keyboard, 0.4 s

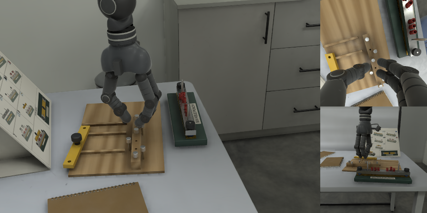R -76 471 819, 7 100 -2, 95 -7 -29, 15, tips 0 -19 176, 15 18 178, -15 18 178. Camera 553, -2 48 88, 100 3 0

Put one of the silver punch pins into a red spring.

> f2 s1
